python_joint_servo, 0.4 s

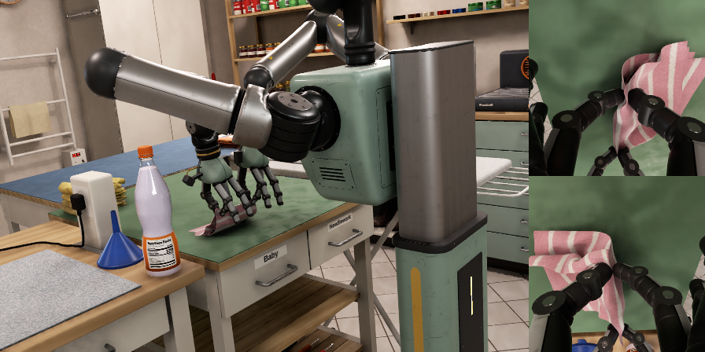R joints 124 14 -117 118 -52 19 15, 421 6 930, 0 13 -99, -100 0 0, 0, tips 0 -14 146, 23 80 144, 0 3 148, -23 80 144. L joints 119 37 -112 128 -66 15 -1, 417 121 930, 0 -12 -99, 100 -1 0, 0, tips 0 19 144, 23 -78 145, 0 1 145, -23 -77 145. Torso joints 663. Base. Camera -626 1034 1347, 67 -70 -24, -73 -67 -10
right.servo_j([2.163, 0.242, -2.039, 2.062, -0.901, 0.331, 0.261])
right.gripper.move(0.000)
right.move_thumb(0.000, -0.014, 0.146)
right.move_index(0.023, 0.080, 0.144)
right.move_middle(0.000, 0.003, 0.148)
right.move_ring(-0.023, 0.080, 0.144)
left.servo_j([2.076, 0.653, -1.963, 2.233, -1.145, 0.266, -0.009])
left.gripper.move(0.000)
left.move_thumb(0.000, 0.019, 0.144)
left.move_index(0.023, -0.078, 0.145)
left.move_middle(0.000, 0.001, 0.145)
left.move_ring(-0.023, -0.077, 0.145)
torso.move(0.663)
base.move(0.000, 0.000, 0.000)

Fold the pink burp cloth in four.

right.servo_j([2.123, 0.232, -2.030, 2.155, -0.893, 0.237, 0.339])
right.move_thumb(0.000, -0.005, 0.143)
right.move_middle(0.000, -0.009, 0.142)
left.servo_j([2.035, 0.669, -1.968, 2.340, -1.129, 0.181, 0.068])
left.move_thumb(0.000, 0.008, 0.140)
left.move_middle(0.000, 0.017, 0.136)
left.move_ring(-0.023, -0.078, 0.145)
